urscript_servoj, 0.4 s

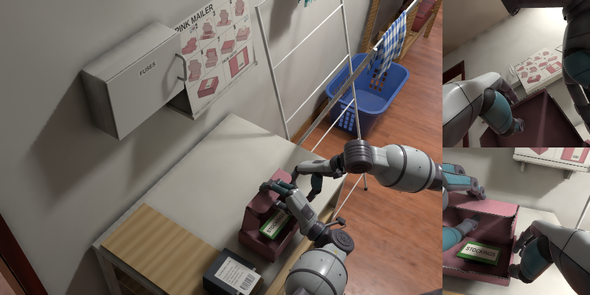R joints 22 28 -27 118 19 -72 54, 596 -95 863, 2 36 -93, 99 -15 -3, 29, tips 22 34 153, 30 83 154, 6 84 154. L joints 64 37 -102 111 -60 -88 111, 648 28 960, 93 -5 -37, -37 0 -93, 36, tips 21 -29 153, 30 -86 155, 6 -86 155. Torso joints 543. Base. Camera 249 826 2094, 41 -55 -73, -80 -60 0
servoj([0.3917, 0.4958, -0.4746, 2.0598, 0.3254, -1.2649, 0.9363]) # right
rq_move(193) # right
set_thumb([0.022, 0.034, 0.153]) # right
set_index([0.030, 0.083, 0.154]) # right
set_middle([0.006, 0.084, 0.154]) # right
servoj([1.1237, 0.6379, -1.7819, 1.9288, -1.0461, -1.5296, 1.9389]) # left
rq_move(178) # left
set_thumb([0.021, -0.029, 0.153]) # left
set_index([0.030, -0.086, 0.155]) # left
set_middle([0.006, -0.086, 0.155]) # left
set_torso([0.543])
set_base([0.000, 0.000, 0.0000])

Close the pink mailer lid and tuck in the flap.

servoj([0.3815, 0.4927, -0.4830, 2.0536, 0.3020, -1.2476, 0.9360]) # right
rq_move(159) # right
set_thumb([0.016, 0.018, 0.155]) # right
set_index([0.030, 0.082, 0.154]) # right
set_middle([0.006, 0.083, 0.155]) # right
servoj([1.1353, 0.6650, -1.7565, 2.0080, -0.9465, -1.5098, 1.8805]) # left
rq_move(147) # left
set_thumb([0.021, -0.022, 0.153]) # left
set_index([0.030, -0.093, 0.154]) # left
set_middle([0.006, -0.094, 0.153]) # left
set_torso([0.542])
set_base([0.000, 0.000, -0.0001])
